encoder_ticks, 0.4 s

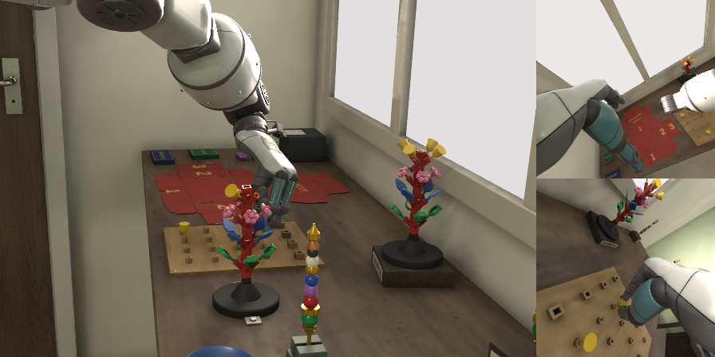R joints 101 4 -122 63 -103 99 -57, 753 -54 49, -27 -22 -94, 41 -91 9, 3, tips 21 41 153, 24 75 155, 9 55 89. L joints 90 52 -37 121 67 -110 51, 611 251 537, 0 0 -100, -100 0 0, 119, tips 22 14 152, 30 -130 154, 6 -130 154. Torso joints 528. Camera 481 -1182 463, 23 93 -27, 97 -24 2
3196,2091,660,2765,873,3174,1396,3,21,41,153,24,75,155,9,55,89,3069,2641,1624,3426,2811,800,2624,119,22,14,152,30,-130,154,6,-130,154,528

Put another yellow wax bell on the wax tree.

3236,2129,669,2840,867,3154,1343,0,22,52,150,26,64,151,9,55,82,3070,2641,1624,3427,2811,799,2625,119,22,14,152,30,-130,154,6,-130,154,528
